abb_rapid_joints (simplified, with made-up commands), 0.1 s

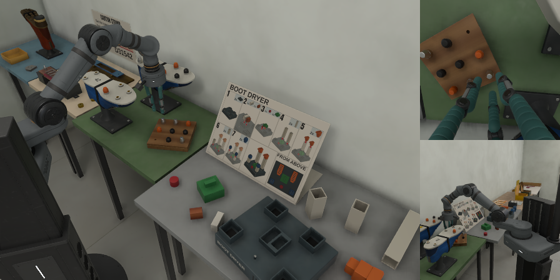R joints 60 -4 49 75 -17 63 -66, 397 -517 119, 2 -2 -100, 13 99 -1, 34. Torso joints 810. Base. Camera -899 -469 992, 75 -16 -65, -24 -97 -4
MoveAbsJ [60.3,-4.4,49.4,75.2,-16.7,63.3,-65.6], v10, fine, tool0;
g_MoveTo 33.9;
Set_torso [809.9];
Set_base [0.0,0.0,0.0];

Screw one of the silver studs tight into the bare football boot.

MoveAbsJ [61.0,-4.9,52.9,74.9,-15.3,58.6,-70.0], v200, fine, tool0;
